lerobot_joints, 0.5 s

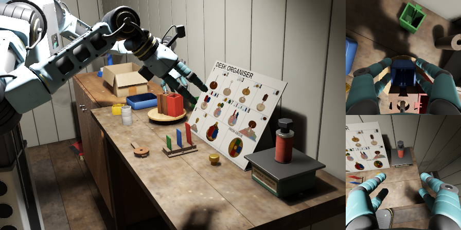R joints -16 61 29 132 62 -74 108, 471 -358 329, 68 10 -73, 15 -99 0, 69, tips 19 -42 131, 19 43 131, -19 42 131, -19 -42 131. L joints 39 45 -43 81 47 -85 152, 537 351 105, 13 12 -99, 65 -76 -1, 47, tips 19 32 131, 19 -31 131, -19 -33 131, -19 32 131. Torso joints 851. Base. Camera 319 -1172 567, 12 93 -34, 99 -15 -5
{"right_j1.pos": -16.2, "right_j2.pos": 61.1, "right_j3.pos": 28.9, "right_j4.pos": 132.0, "right_j5.pos": 61.7, "right_j6.pos": -74.2, "right_j7.pos": 107.8, "right_grip.pos": 62, "right_thumb_x.pos": 19.2, "right_thumb_y.pos": -42.4, "right_thumb_z.pos": 130.6, "right_index_x.pos": 18.6, "right_index_y.pos": 42.5, "right_index_z.pos": 131.3, "right_middle_x.pos": -18.6, "right_middle_y.pos": 42.4, "right_middle_z.pos": 131.3, "right_ring_x.pos": -18.6, "right_ring_y.pos": -41.8, "right_ring_z.pos": 131.2, "left_j1.pos": 38.6, "left_j2.pos": 45.0, "left_j3.pos": -42.8, "left_j4.pos": 81.4, "left_j5.pos": 47.1, "left_j6.pos": -85.4, "left_j7.pos": 152.3, "left_grip.pos": 42, "left_thumb_x.pos": 18.6, "left_thumb_y.pos": 31.7, "left_thumb_z.pos": 131.1, "left_index_x.pos": 18.6, "left_index_y.pos": -31.3, "left_index_z.pos": 131.0, "left_middle_x.pos": -18.6, "left_middle_y.pos": -32.6, "left_middle_z.pos": 131.1, "left_ring_x.pos": -18.6, "left_ring_y.pos": 32.2, "left_ring_z.pos": 131.1, "t1.pos": 850.6, "forward.pos": 0.0, "left.pos": 0.0, "turn_left.pos": 0.0}

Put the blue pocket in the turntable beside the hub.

{"right_j1.pos": -16.2, "right_j2.pos": 61.2, "right_j3.pos": 28.9, "right_j4.pos": 132.0, "right_j5.pos": 61.7, "right_j6.pos": -74.2, "right_j7.pos": 107.8, "right_grip.pos": 62, "right_thumb_x.pos": 19.1, "right_thumb_y.pos": -42.8, "right_thumb_z.pos": 130.6, "right_index_x.pos": 18.6, "right_index_y.pos": 42.4, "right_index_z.pos": 131.2, "right_middle_x.pos": -18.6, "right_middle_y.pos": 42.6, "right_middle_z.pos": 131.3, "right_ring_x.pos": -18.6, "right_ring_y.pos": -42.9, "right_ring_z.pos": 131.2, "left_j1.pos": 39.4, "left_j2.pos": 45.8, "left_j3.pos": -43.0, "left_j4.pos": 82.2, "left_j5.pos": 46.4, "left_j6.pos": -84.8, "left_j7.pos": 149.6, "left_grip.pos": 82, "left_thumb_x.pos": 18.6, "left_thumb_y.pos": 53.6, "left_thumb_z.pos": 131.1, "left_index_x.pos": 18.6, "left_index_y.pos": -54.2, "left_index_z.pos": 131.0, "left_middle_x.pos": -18.6, "left_middle_y.pos": -51.3, "left_middle_z.pos": 132.3, "left_ring_x.pos": -18.6, "left_ring_y.pos": 52.1, "left_ring_z.pos": 132.3, "t1.pos": 850.5, "forward.pos": 0.0, "left.pos": 0.0, "turn_left.pos": 0.0}
